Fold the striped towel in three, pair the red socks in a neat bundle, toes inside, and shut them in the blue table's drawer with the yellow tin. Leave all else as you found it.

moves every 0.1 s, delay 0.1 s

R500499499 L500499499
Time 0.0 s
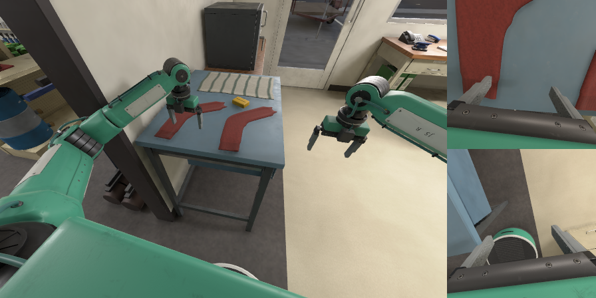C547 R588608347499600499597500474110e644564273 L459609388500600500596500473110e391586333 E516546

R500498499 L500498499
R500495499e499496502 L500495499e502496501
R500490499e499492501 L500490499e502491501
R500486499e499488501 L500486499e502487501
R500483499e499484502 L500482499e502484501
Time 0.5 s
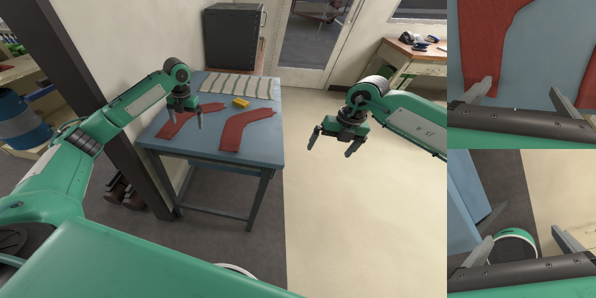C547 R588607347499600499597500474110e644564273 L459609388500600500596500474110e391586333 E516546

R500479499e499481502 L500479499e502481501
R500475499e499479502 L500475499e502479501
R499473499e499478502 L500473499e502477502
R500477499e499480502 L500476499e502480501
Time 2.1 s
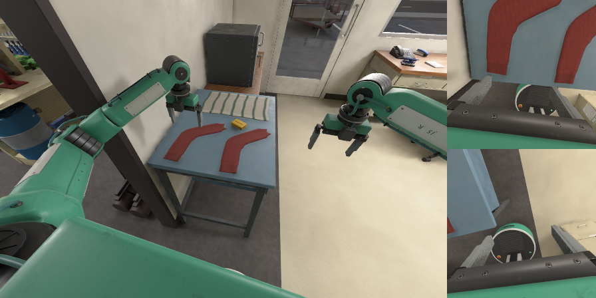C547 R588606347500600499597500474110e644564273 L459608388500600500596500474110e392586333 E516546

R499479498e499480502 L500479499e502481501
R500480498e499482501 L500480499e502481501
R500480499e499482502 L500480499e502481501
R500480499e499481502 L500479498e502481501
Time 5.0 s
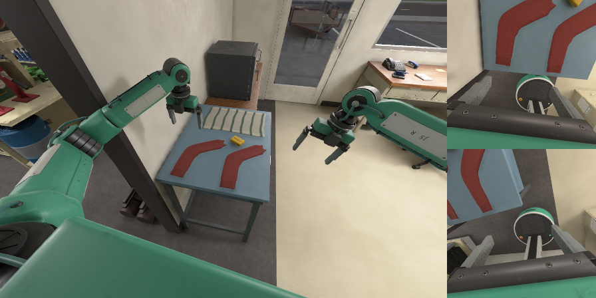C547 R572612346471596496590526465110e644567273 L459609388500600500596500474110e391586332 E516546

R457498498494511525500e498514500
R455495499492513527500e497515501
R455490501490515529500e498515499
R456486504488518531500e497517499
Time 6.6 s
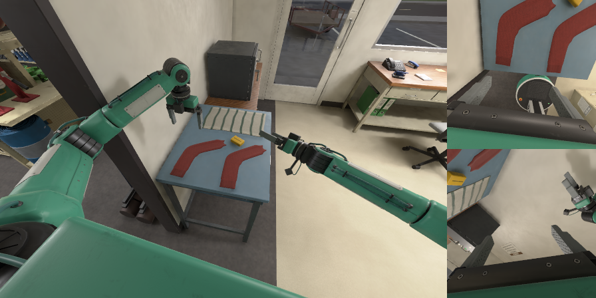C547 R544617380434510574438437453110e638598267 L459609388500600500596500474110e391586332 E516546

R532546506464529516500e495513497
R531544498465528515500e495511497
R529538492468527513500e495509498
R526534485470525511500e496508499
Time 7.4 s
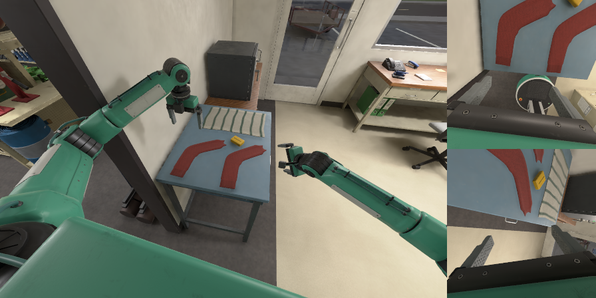C547 R567650373483572567477431568110e635607263 L459609388500600500596500474110e391586332 E516546

R514517465476518504500e497505500
R511514463477516503500e496505500
R509511464479515502500e496505500
R507507466481513501500e496504501
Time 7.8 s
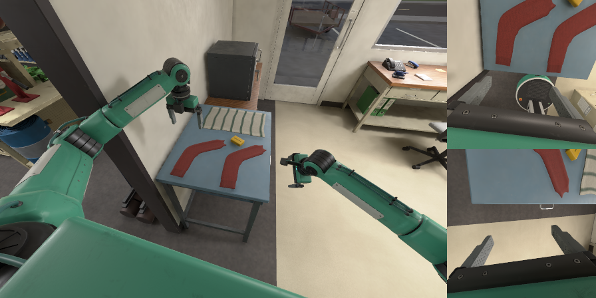C547 R573658358492591541502459591110e635610262 L459609388500600500596500474110e391586333 E516546

R506504467482511500500e497504501
R505502470484509500500e497503501
R504501473486508499500e497503501
R504499477488507499500e497503502
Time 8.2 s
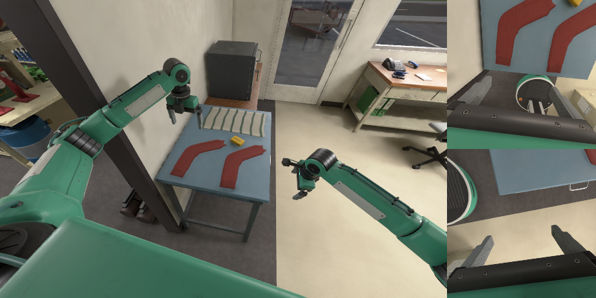C547 R576660344497599516518484597110e634611261 L459610388500600500596500474110e391586332 E516546

R503498480490505499500e498503501
R502498484492504499500
R502498488494503499500
R502498492496502500500
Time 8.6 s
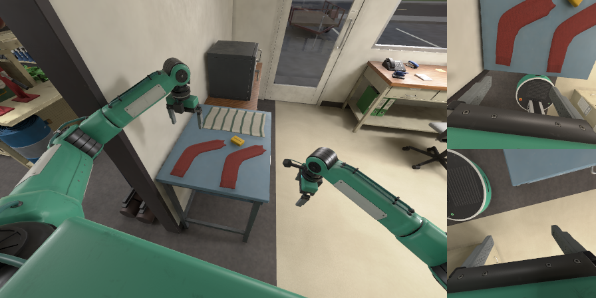C547 R577659336500600502525498597110e634612261 L459609388500600500596500474110e391586333 E516546

R501499496
hold
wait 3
R500499498
R500498498
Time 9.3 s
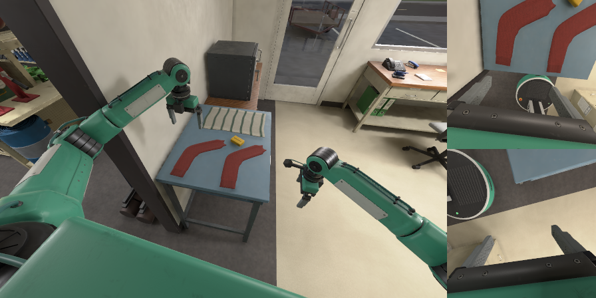C547 R577659335500600500526500596110e634612261 L459609388500600500596500474110e391586333 E516546

R500498498
hold
hold
hold
B501498501
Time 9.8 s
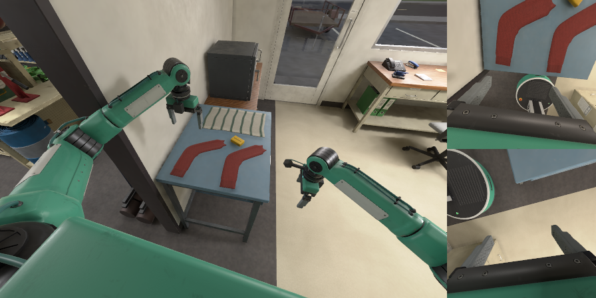C547 R577658335500600500526500596110e634612261 L459609388500600500596500474110e391586333 E516546

B502495504
B504492507
R501500499 B506489509
B508485512
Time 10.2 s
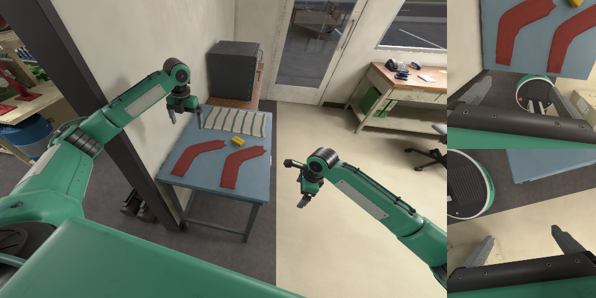C547 R577658335500600500526500596110e634612260 L459609388500600500596500473110e391586333 E516546

B510481515
B512478518
B514476521
B515472524
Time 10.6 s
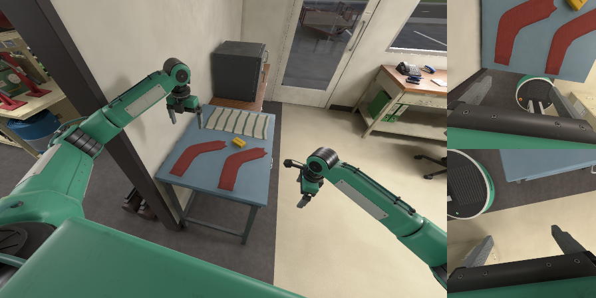C547 R577659335500600500526500596110e633612259 L459609388500600500596500473110e391586333 E516546

B517468526
B518466528
B521463531
B522460533
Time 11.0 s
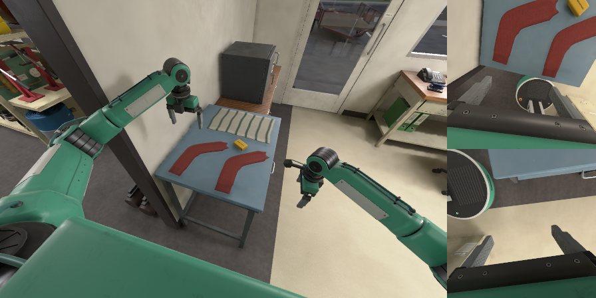C547 R577658335500600500526500596110e632612259 L459609388500600500596500473110e391586334 E516546

B523458535
B525455538
B527453540
B528450542
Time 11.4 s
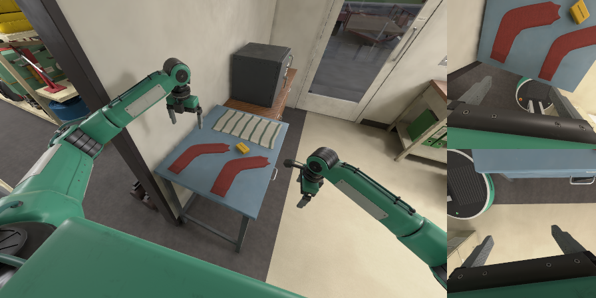C547 R577658335500600500526500596110e632612258 L459609388500600500596500474110e391586334 E516546

B529448543
B531446545
B531446546
B532444548
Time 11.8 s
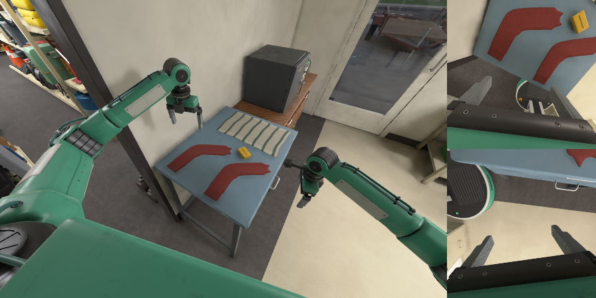C547 R577659335500600500526500596110e631612258 L459609388500600500596500474110e390586334 E516546

B533442549
B534440550
B535439551
B536438553
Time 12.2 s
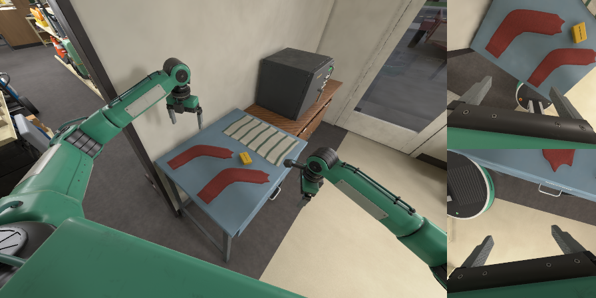C547 R577658335500600500526500596110e631612257 L459609388500600500596500473110e390586334 E516546

B537437554
B537436554
B537436554
B537437554
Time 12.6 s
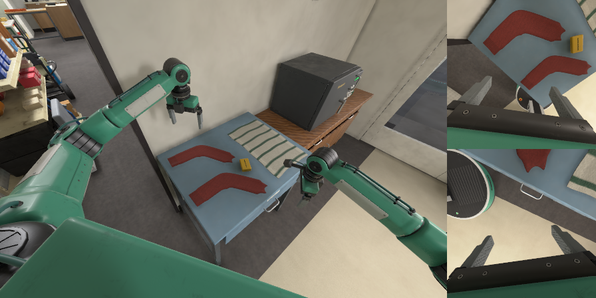C547 R577659335500600500526500596110e631612257 L459609388500600500596500474110e390586334 E516546

B537436554
B537435554
B538435555
B537436555
